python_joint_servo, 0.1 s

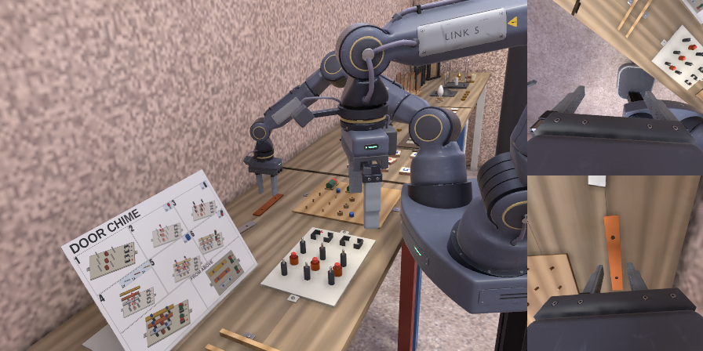R joints 35 52 13 69 -35 56 -70, 533 -453 46, -1 1 -100, 88 -48 -1, 42. L joints -11 -4 -10 102 -21 83 3, 350 301 359, 0 0 -100, 0 -100 0, 110. Torso joints 584. Base. Camera 464 883 651, 5 -92 -38, -100 -2 -9
right.servo_j([0.610, 0.911, 0.231, 1.201, -0.605, 0.969, -1.221])
right.gripper.move(0.042)
left.servo_j([-0.185, -0.064, -0.176, 1.774, -0.364, 1.442, 0.059])
left.gripper.move(0.110)
torso.move(0.584)
base.move(0.000, 0.000, 0.000)

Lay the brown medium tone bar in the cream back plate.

right.servo_j([0.610, 0.922, 0.223, 1.210, -0.614, 0.943, -1.214])
